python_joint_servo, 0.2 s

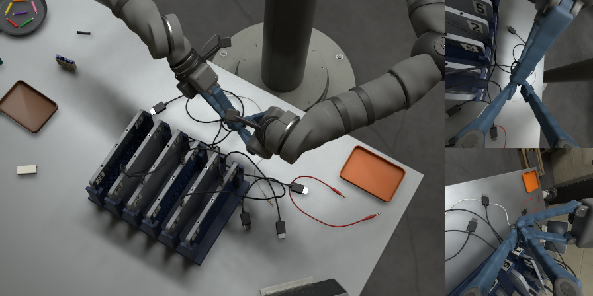R joints 95 33 -107 102 -92 32 -99, 564 50 980, 22 70 -68, 30 61 73, 5. L joints 83 29 -84 73 -98 104 -88, 562 79 972, -30 -44 -85, -95 19 23, 9. Camera 1143 287 2444, -33 -15 -93, -37 93 -2
right.servo_j([1.662, 0.568, -1.874, 1.787, -1.601, 0.565, -1.734])
right.gripper.move(0.005)
left.servo_j([1.452, 0.513, -1.458, 1.275, -1.704, 1.816, -1.535])
left.gripper.move(0.009)

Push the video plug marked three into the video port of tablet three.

right.servo_j([1.663, 0.568, -1.874, 1.787, -1.601, 0.566, -1.734])
right.gripper.move(0.000)
left.servo_j([1.452, 0.513, -1.459, 1.275, -1.704, 1.816, -1.536])
left.gripper.move(0.000)
